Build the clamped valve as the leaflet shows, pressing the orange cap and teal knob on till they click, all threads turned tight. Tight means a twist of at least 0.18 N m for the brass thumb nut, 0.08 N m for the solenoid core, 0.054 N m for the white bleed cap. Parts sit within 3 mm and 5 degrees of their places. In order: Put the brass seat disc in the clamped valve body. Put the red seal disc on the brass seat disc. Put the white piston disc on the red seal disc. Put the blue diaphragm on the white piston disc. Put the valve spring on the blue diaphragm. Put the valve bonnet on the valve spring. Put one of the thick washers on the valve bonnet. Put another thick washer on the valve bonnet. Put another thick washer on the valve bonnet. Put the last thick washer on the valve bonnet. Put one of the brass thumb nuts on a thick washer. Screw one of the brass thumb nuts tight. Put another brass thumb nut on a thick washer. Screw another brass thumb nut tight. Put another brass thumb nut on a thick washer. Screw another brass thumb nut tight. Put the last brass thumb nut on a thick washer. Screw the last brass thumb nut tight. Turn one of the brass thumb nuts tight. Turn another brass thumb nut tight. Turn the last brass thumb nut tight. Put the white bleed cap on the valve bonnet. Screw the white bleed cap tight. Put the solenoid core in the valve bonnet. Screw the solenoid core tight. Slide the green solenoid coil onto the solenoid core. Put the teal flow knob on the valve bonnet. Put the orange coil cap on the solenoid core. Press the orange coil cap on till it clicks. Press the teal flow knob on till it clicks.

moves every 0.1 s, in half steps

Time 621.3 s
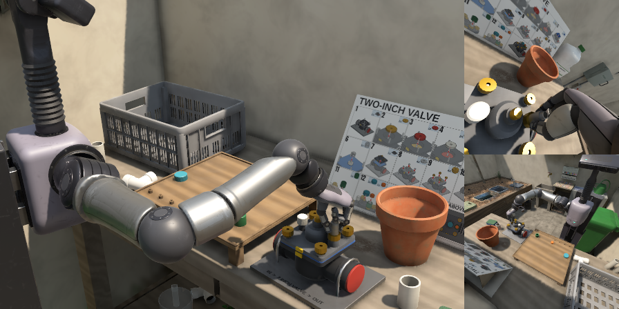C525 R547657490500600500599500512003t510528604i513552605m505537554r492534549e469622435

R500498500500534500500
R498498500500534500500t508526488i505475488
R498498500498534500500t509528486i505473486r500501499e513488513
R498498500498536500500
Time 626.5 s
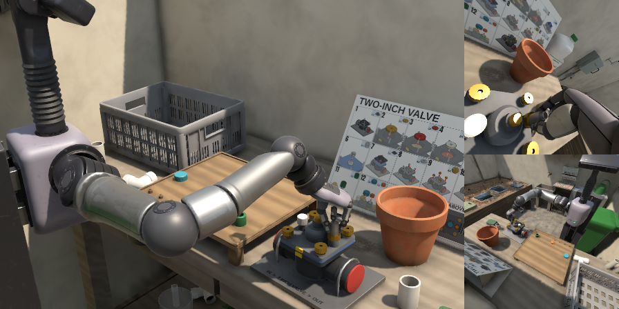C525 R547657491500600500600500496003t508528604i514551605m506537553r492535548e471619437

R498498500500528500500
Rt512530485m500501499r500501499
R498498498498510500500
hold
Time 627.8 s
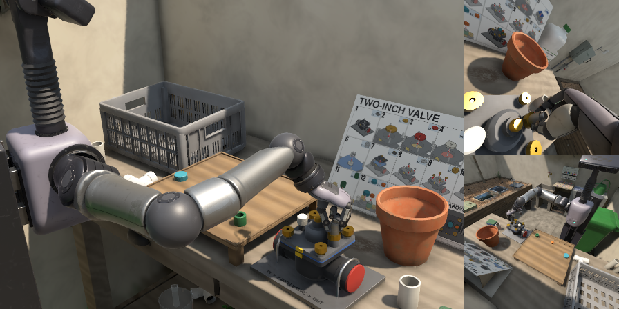C525 R547657491500600500599500483004t507528604i515551605m506538552r492536547e472617438

Rt500499500i500501500
Rt500497500i499502500
Rt500497500i499503500
Rt501493500i499505500m500499502r500499501
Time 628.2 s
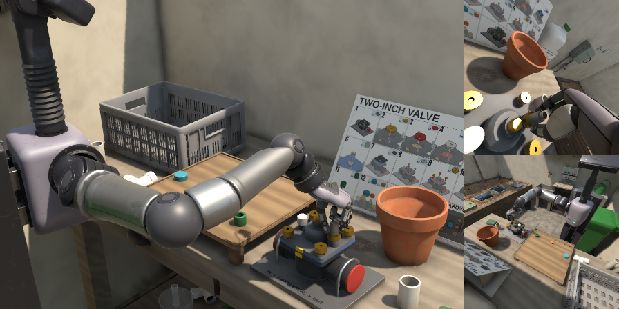C525 R547657490500600500599500483009t507525604i514554605m506538552r492536547e472617438

Rt504495500i499506500m500499505r500499504
Ri499503500m500498506r500498505
Rt504500500i499500500m500499506r500498505
Rm500500505r500499504
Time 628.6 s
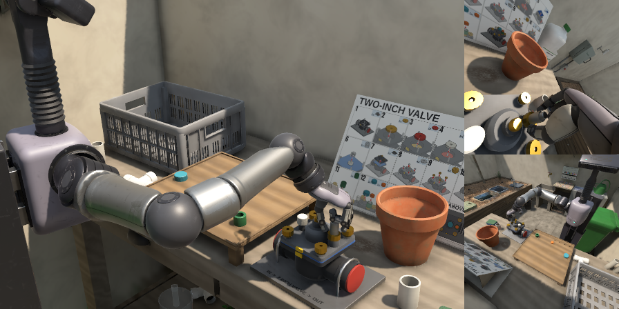C525 R547657490500600500599500483014t511521604i513558605m506536559r492533553e472617438

Rr500500503
Rt501500500
Rm500500501
Rr500500501
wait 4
Rm499500501
R500500502
hold
hold
R498480502
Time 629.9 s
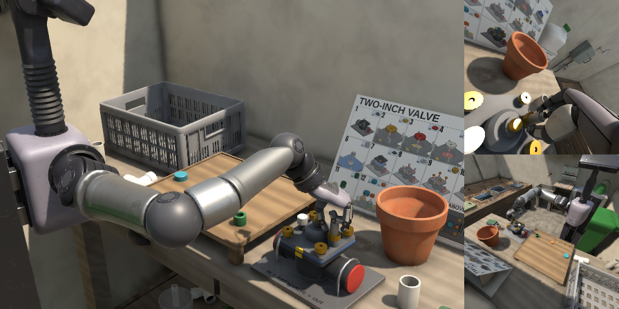C525 R547657490500600500599500483013t512521604i513557605m505536562r492534555e472617438

R498458502m500501501
R494430504500502500500
R485416511500504500500t501499500i500502500
R460426534500512500500
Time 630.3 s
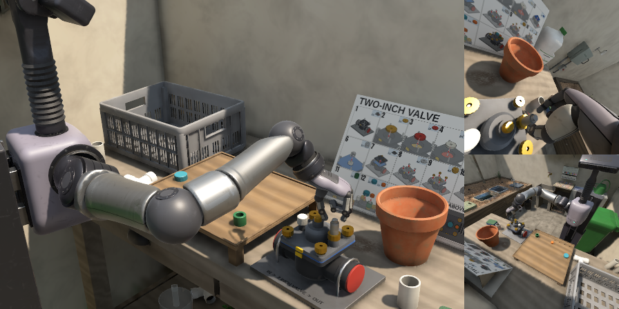C525 R547650491500600500599500483014t512521604i513557605m505537563r492534555e472614439

R432448560500520500500t500497500i499503500
R409472581500526500500
R398488590500530500500t500497500i500503500m500499499
R394494592500532502500
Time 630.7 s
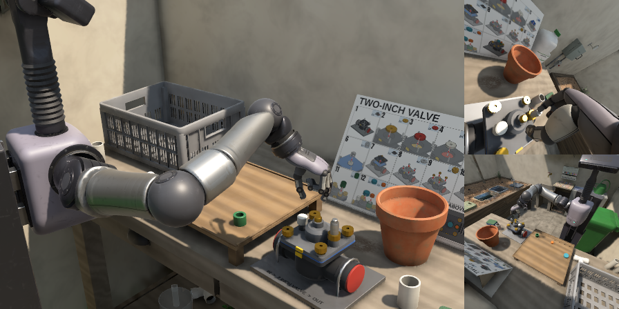C525 R535642501500600500596500471018t512518604i513561605m505537563r492534555e474608442

R394498592500532502500t500497500i500503500
R392498592500532502500
R394500592500532500500t500497500i500503500
R399500588500530500500i500502500
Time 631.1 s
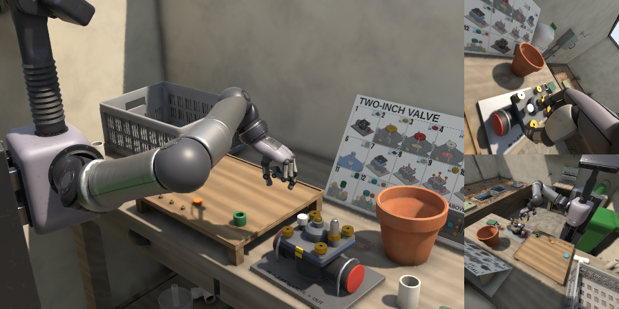C525 R521642513500600500590500457021t512516604i513563605m505536562r492534555e477597452

R403502584500528500500t500497500i500502500
R411510577500526502500
R420522569500524502500i500502500
R437540554500518502500i500501500
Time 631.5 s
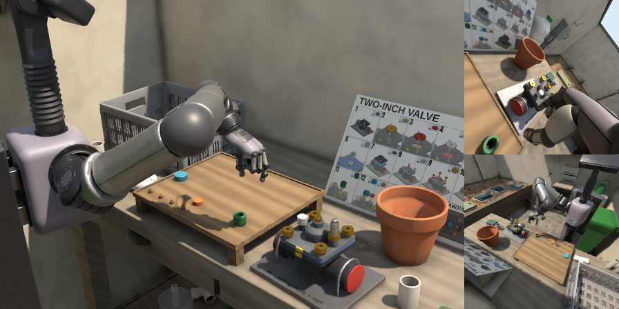C525 R505643527500600500582500443025t512513604i513566605m505536562r492534555e478588466

R451554541500514500500
R470564526
R483566515
R492562508
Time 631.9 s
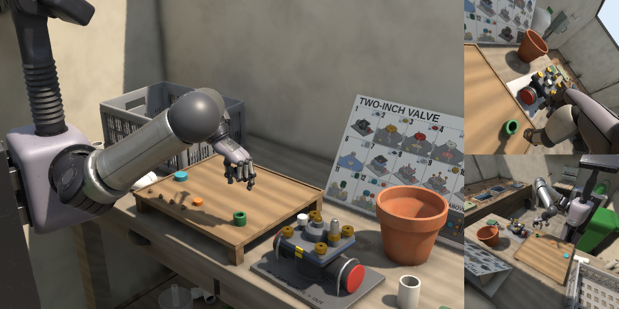C525 R499652532500600500578500438026t512512604i513566605m505536562r492534555e481587475

R496554502
R496546502
R498538500
R498528502
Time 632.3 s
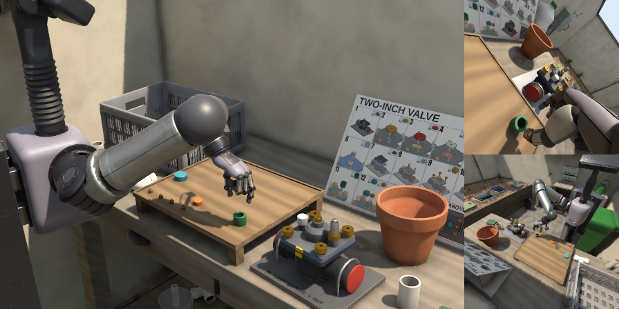C525 R499660532500600500578500438026t512512604i513566605m505536562r492534555e483589477

R498520502
R498512502
hold
hold
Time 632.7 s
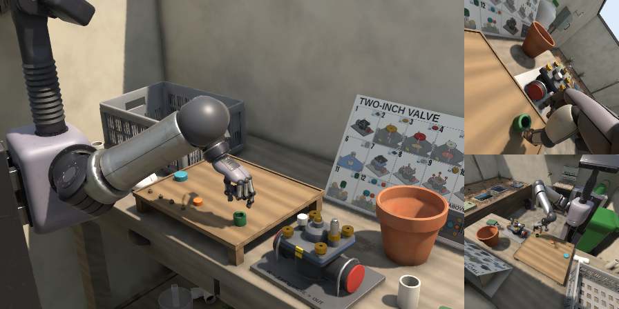C525 R499663532500600500578500438026t512512604i513566605m505536562r492534555e484590478

hold
hold
R498510502
R496522502
R496532502
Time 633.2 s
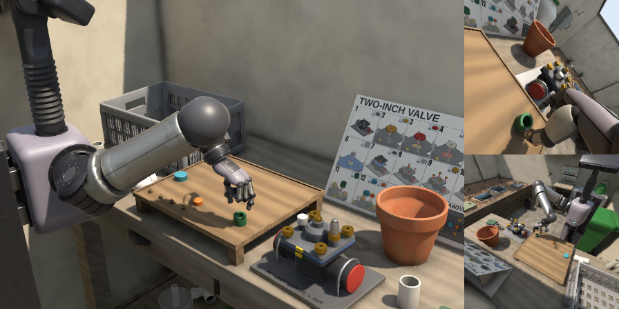C525 R498665532500600500578500438026t512512604i513566605m505536562r492534555e484591478

R496534502
R496532502
R498528502
R498524500
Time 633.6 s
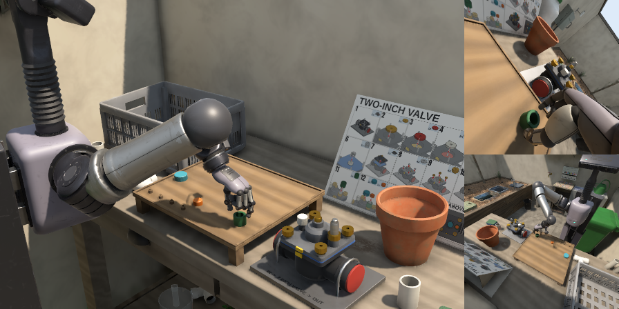C525 R498670532500600500578500438026t512512604i513566605m505536562r492534555e485592480

R498522500
R498516500
R498512502
hold
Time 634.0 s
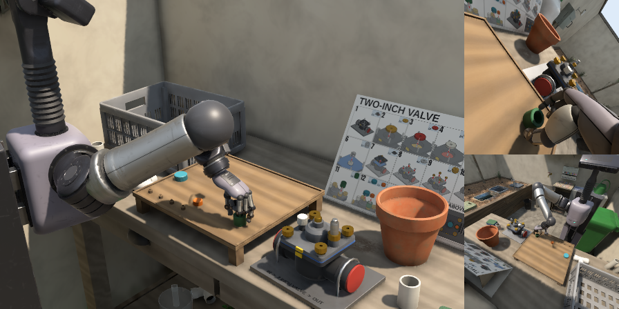C525 R498673532500600500578500438026t512512604i513566605m505536562r492534555e486593481

hold
hold
Rt501504500i500496500
Rt501505500i500495500
Rt500505500i500495500
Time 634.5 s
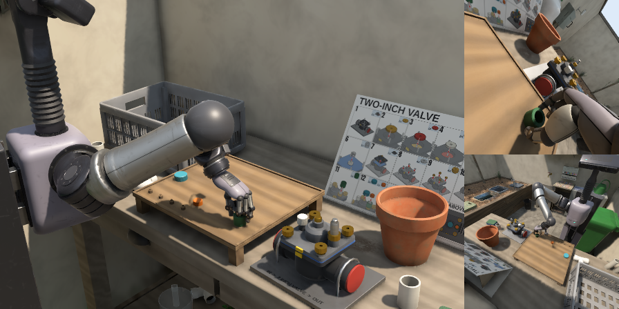C525 R498673532500600500578500438021t513516604i513563605m505536562r492534555e486594481

Rt500504500i500495500
Rt500504500i500495500
Ri500495500
Rt500499500i500499500
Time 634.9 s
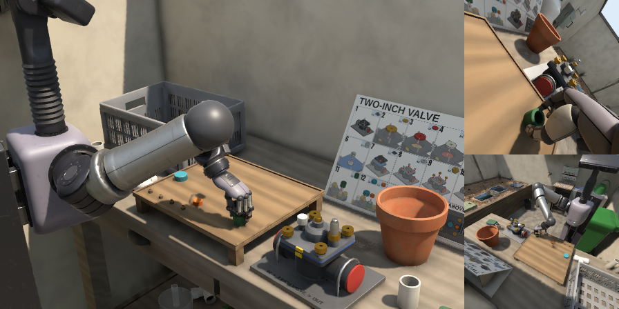C525 R498673532500600500578500438017t513518604i513560606m505536562r492534555e486594481

Rt500506499i500493498r500500499
Rt501513497i502487496m500500498r500500497
Rt501517496i502484495m500500497
hold
Rt501517496m501500497r500500498
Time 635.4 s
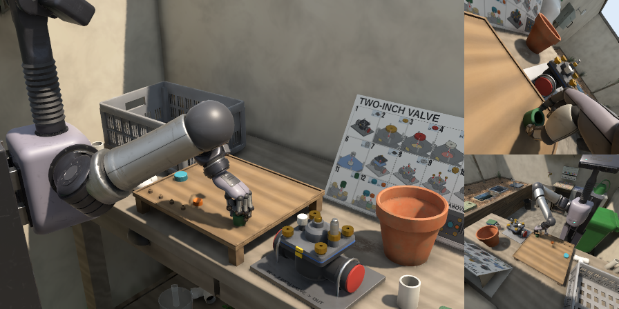C525 R498673532500600500578500438015t513519604i513557605m505536559r492534553e486594481

Ri502485496r500500498
Rm500500497r500500498
hold
Rm500500497r500500498
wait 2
R498492502m500501499r500501498
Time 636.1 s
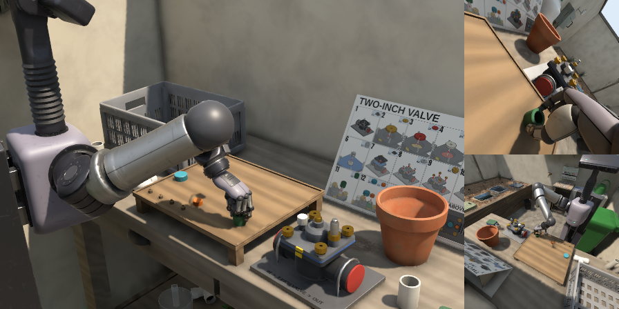C525 R498673532500600500578500438015t513520604i513558605m506536554r492534549e486594481

R498486502
R498478502
R498472500
R498464500t502516496m500501499r500501499
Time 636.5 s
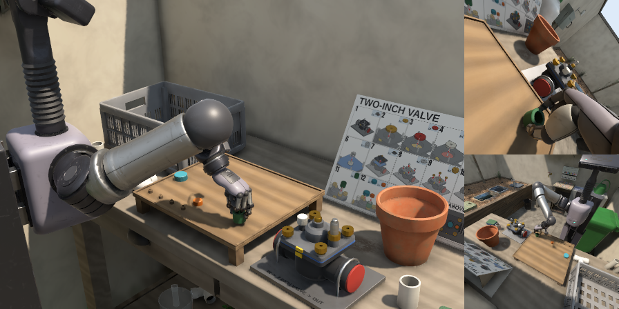C525 R498671532500600500578500438015t513520604i513558605m506537554r492535548e485593481

R498452500
R498436502
R500418502
R500396500
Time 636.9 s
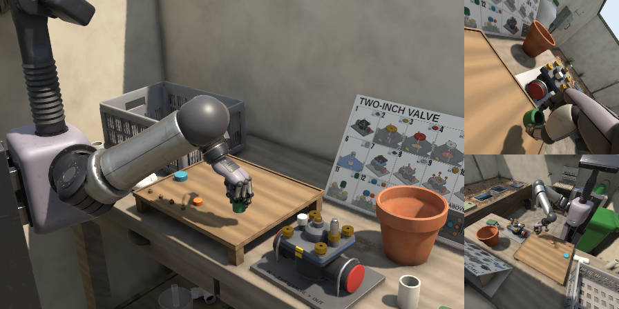C525 R498662532500600500578500438016t513520604i513558605m505538553r492535547e483589478

R506380494500498502500
R525380477500490502500
R549394457500480500500
R572426434500470500500
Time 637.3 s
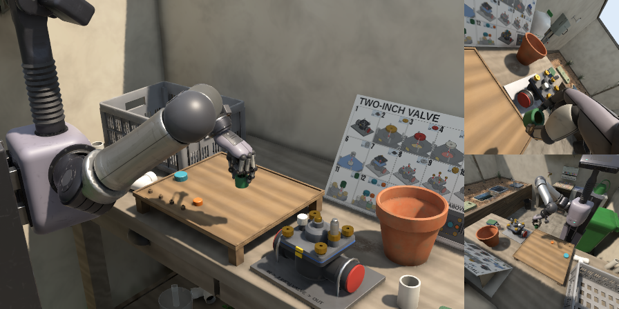C525 R502645530499600500581501441016t513520604i513558605m505538553r492536547e478586470

R591458417498464500500
R600482410498460500500
R602494408498460498500
R599498412498460498500
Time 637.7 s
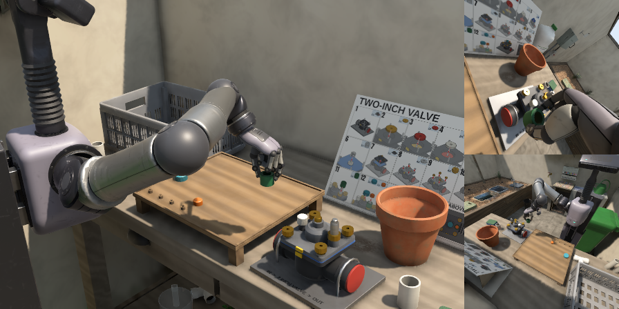C525 R517639517499600500591501458016t513520604i513558605m505538553r492536547e475594453

R593500415498462498500
R587500421498464498500
R583500427500468498500
R574500434500470500500
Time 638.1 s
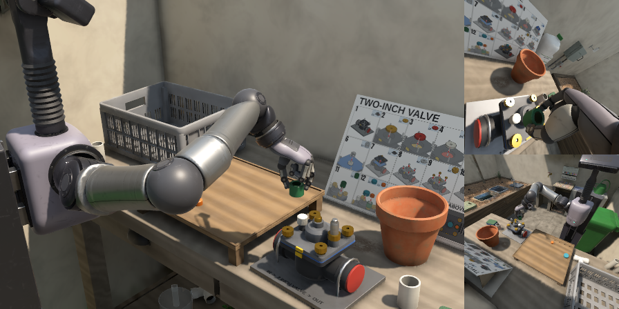C525 R531639504499600500597501477016t513520604i513558605m505538553r492536547e473605443

R568500440500472500500
R561500446498476500500
R555502451498478498500
R547506457498482498500
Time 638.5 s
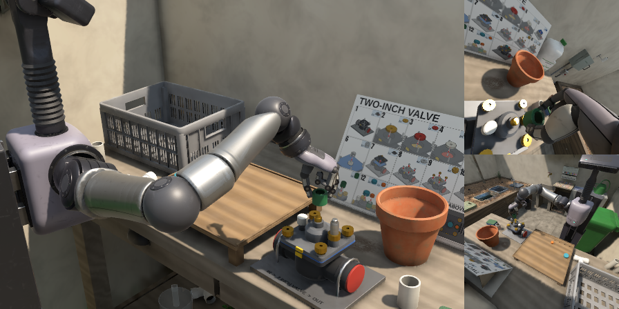C525 R541640495499600500600501490016t513520604i513558605m505538553r492536547e472611439

R540512464500484498500
R528518476500488500500
R515522487
R506520494
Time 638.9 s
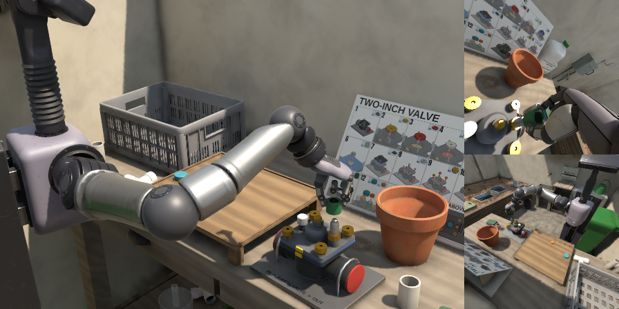C525 R547642490499600500600501498016t513520604i513558605m505538553r492536547e471613438

R502516500
R500510502
R498506502
hold
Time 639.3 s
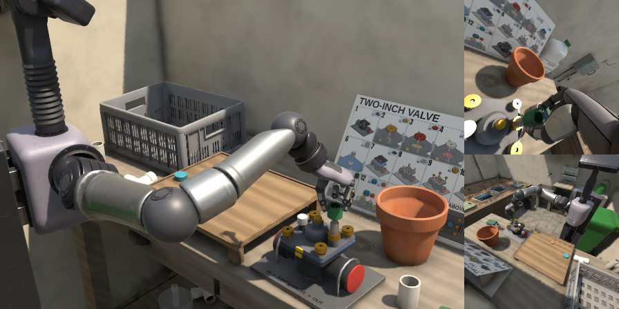C525 R547645490499600500600501498016t513520604i513558605m505538553r492536547e471614438

hold
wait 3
R500500502
R500504502
R500508502
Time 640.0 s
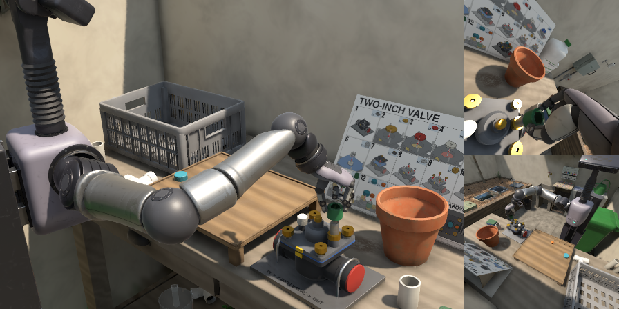C525 R547645490499600500600501498016t513520604i513558605m505538553r492536547e471614438

R500512502
R500512502
R500512502
R498512502
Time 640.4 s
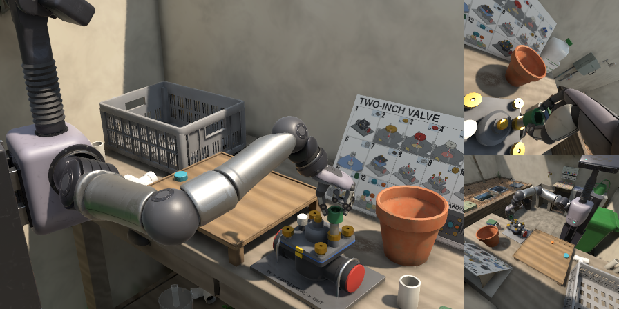C525 R548647490499600500600501498016t513520604i513558605m505538553r492536547e471615438

R498512502
R498512502
R498512500
R498512502
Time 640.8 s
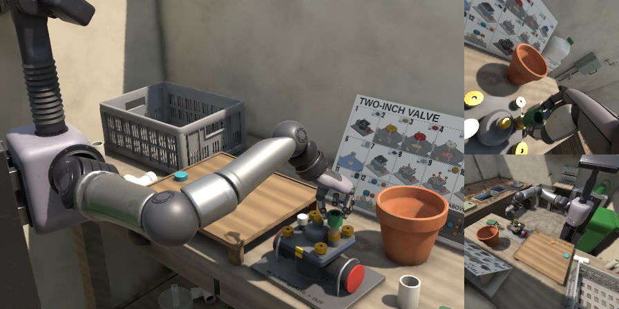C525 R548649490499600500600501498016t513520604i513558605m505538553r492536547e471616438

R498514502
R498514502
R498514502
R498512502
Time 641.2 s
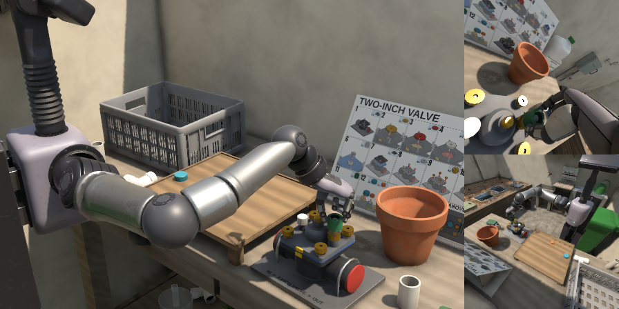C525 R548652490499600500600501498016t513520604i513558605m505538553r492536547e471617437

R498512502
R498512502
R500512500
R500512500
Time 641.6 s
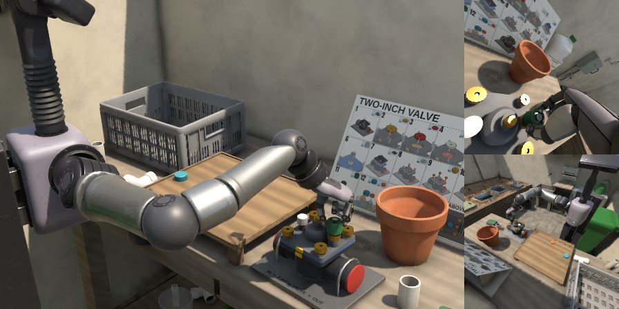C525 R547654490499600500600501498016t513520604i513558605m505538553r492536547e471617437

R500510502
R498506502
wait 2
Rt501513497i501488497r500501500
Rt500504499i500496499r500501500
Rt500499500i500501500r500499500
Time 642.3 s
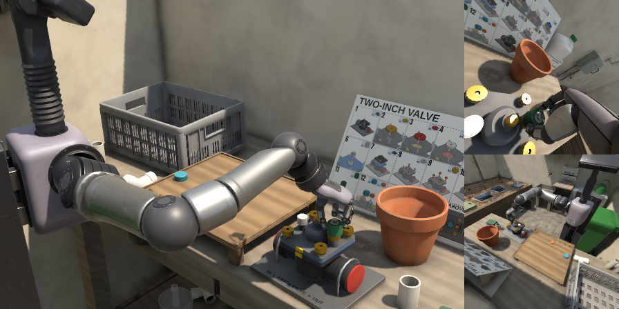C525 R548655490499600500600501498016t513519604i513558605m505538553r492536547e471618437

Rt500498500i500502500r500499500
Rt500497500i500503500
Rt500496500i500504500
Rt500494500i500505500m500499504r500499504
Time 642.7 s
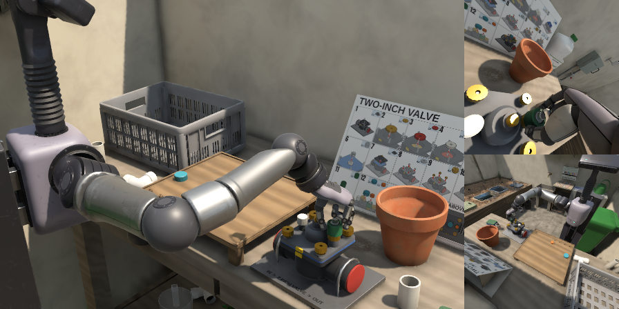C525 R548655490499600500600501498021t513516604i513562605m505538553r492535547e471618437

Rt500496500i500504500m500498506r500498505
Ri500503500m500499507r500498505
Rm500500505r500500505
Rm500500504
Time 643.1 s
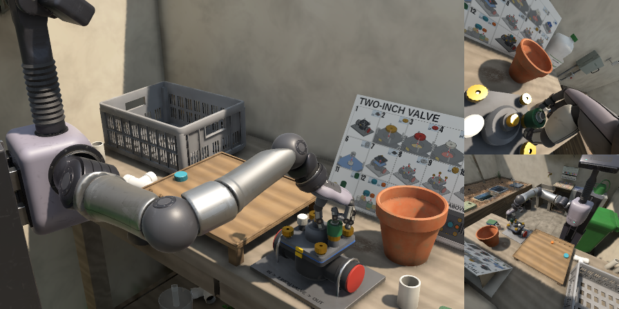C525 R548655490499600500600501498026t513513604i513566605m506536560r492533552e471618437

R500490502r500501503
R498480502
R498468502r500500501
R498458502
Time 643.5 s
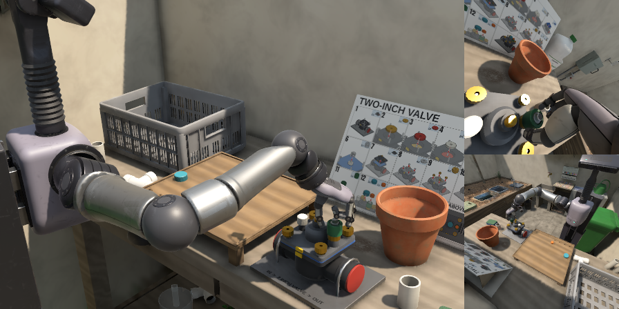C525 R548653490499600500600501498026t513512604i513566605m505536562r492534555e471617437

R496446506
R487438513500498500500t500499500
R463446542500492498500
R435462574500486500500i500501500
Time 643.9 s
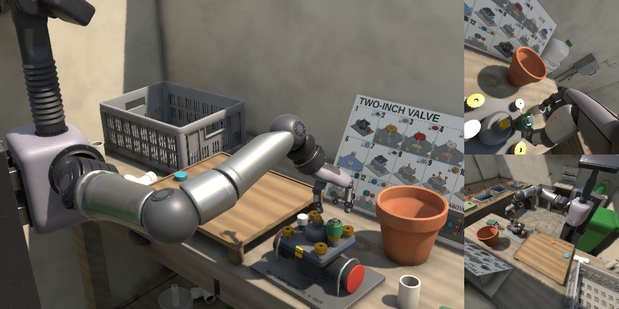C525 R546645492499600500600501499027t513512604i513566605m505536562r492534555e471614438

R416480599500482500500
R405490611500480500500e509478515
R401496614500480500500
R401500614500480500500
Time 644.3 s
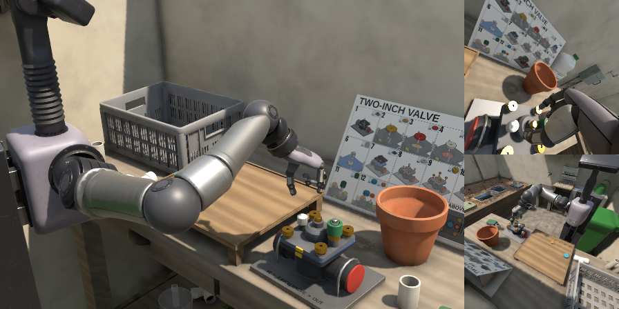C525 R533643507500600500600500509027t513512604i513567605m505536562r492534555e472610440

R401500614500480500500
R401500614500478500500t500499500i500501500
R399500614500478500500
R399500614500478502500
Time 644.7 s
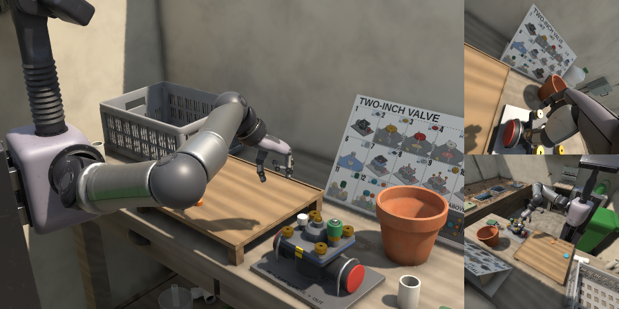C525 R518643525501600499598500520028t513511604i513568605m505536562r492534555e475602447

R401500614500478502500
R401502614500480502500t500499500
R401500614502480500500
R401500614502480500500i500501500
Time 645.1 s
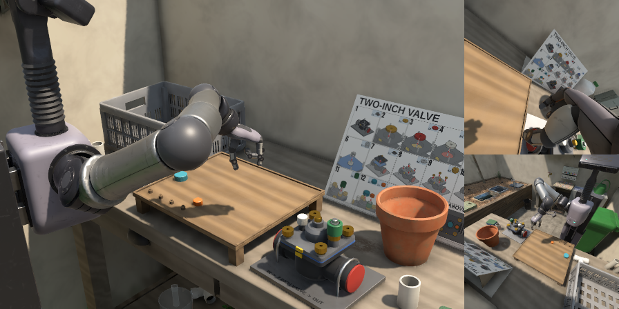C525 R502643542500600499595500531029t513510604i513568605m505536562r492534555e477590459

R399500614502478500500e508448607
R399500614500478502500
R399500616500478502500
R401500616500480500500t500499500
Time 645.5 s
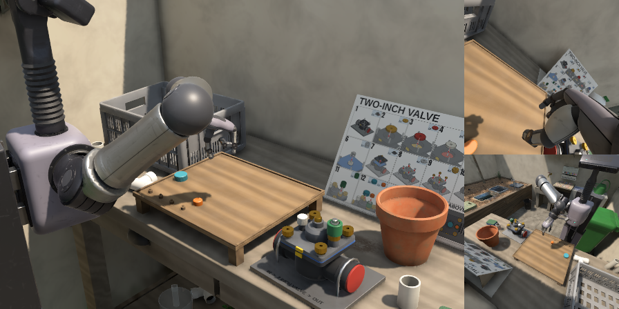C525 R487643559500600499591500541029t513510604i513569605m505536562r492534555e478582477

R401500614502480500500
R401502612502480500500i500501500
R405502609502480500500
R410504603500480500500
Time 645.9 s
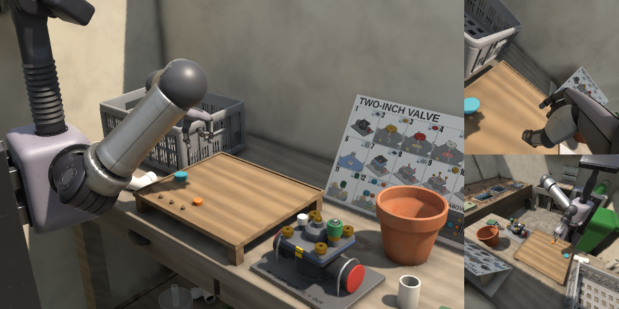C525 R472643577500600500586500551030t513509604i513569605m505536562r492534555e474577495

R418514593500482500500
R427528582500484500500
R442548565500488502500
R459562546502492500500
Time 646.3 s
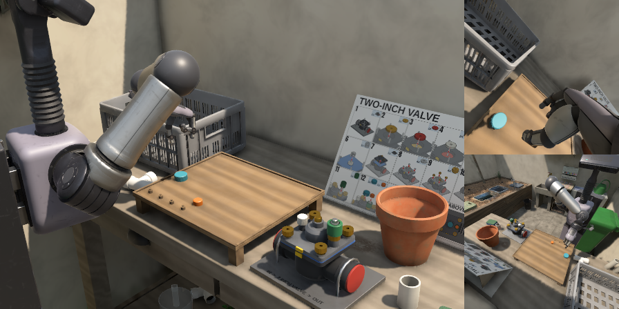C525 R460646590501600499581500558031t513509604i513569605m505536562r492534555e470577511

R476570527
R487570513
R494566504500498500500
R496560502
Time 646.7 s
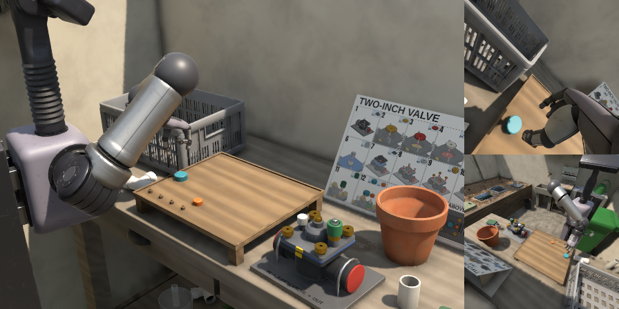C525 R457657594501600500580500560031t513509604i513569605m505536562r492534555e469581518

R498550500
R500542500
R498530500
R500522500
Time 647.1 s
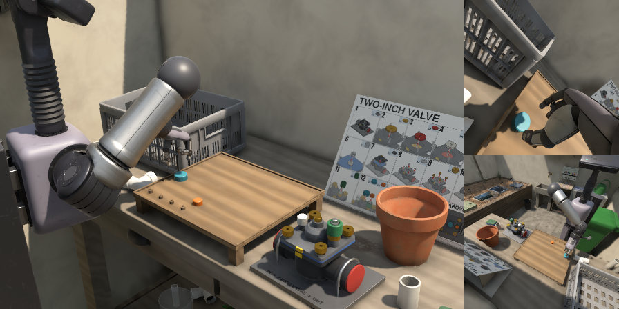C525 R457664594500600500580500560031t513509604i513569605m505536562r492534555e470583521

hold
R498506500
R498502500
hold
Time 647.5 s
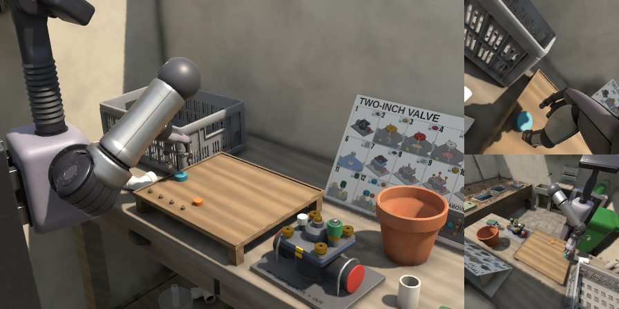C525 R457666594500600500580500560031t513509604i513569605m505536562r492534555e470584522

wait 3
R500510500
R500520500
R500530500
R500532500500500502500
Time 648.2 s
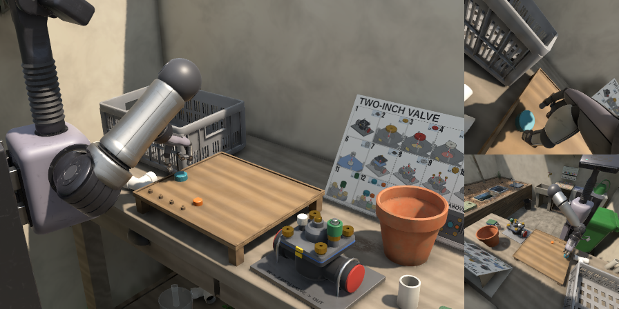C525 R457668594500600500580500560031t513509604i513569605m505536562r492534555e470585523

R500530500
R498528500
R498524500
R498520500
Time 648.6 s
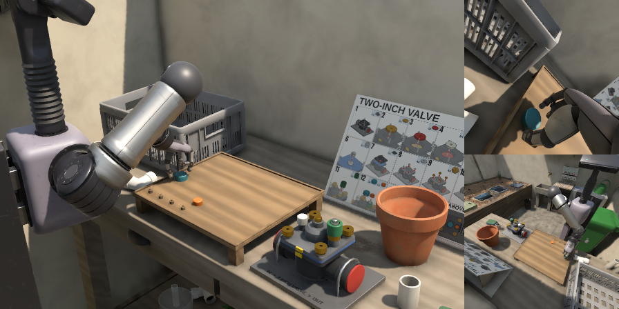C525 R457673594500600500580500560031t513509604i513569605m505536562r492534555e471587525

R500514502
R500510502
hold
R498502500
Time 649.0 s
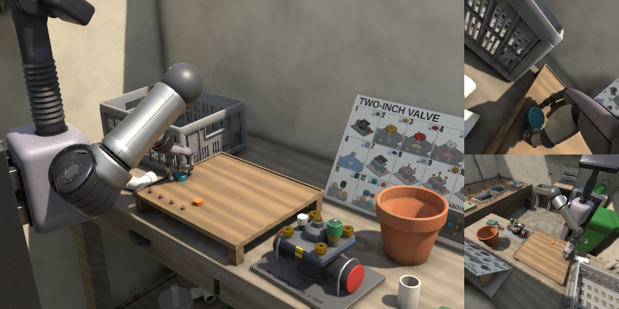C525 R457675594500600500580500560031t513509604i513569605m505536562r492534555e471588526

hold
Rt500505500i500496500
Ri500495500
Rt500505500i500495500
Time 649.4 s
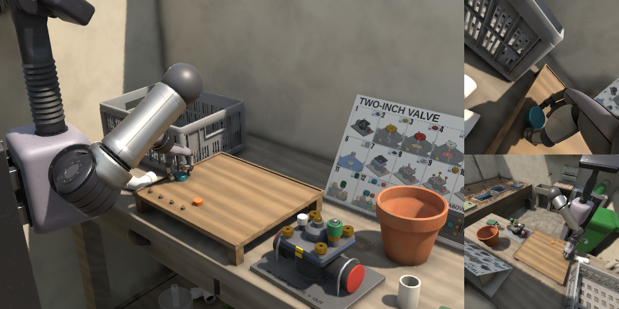C525 R457675594500600500580500560025t513513604i513566605m505536562r492534555e471588526

Rt500504500i500495500
Rt500504500i500495500
hold
Rt500503500
Rt501512498i502489498m500500498r500500498
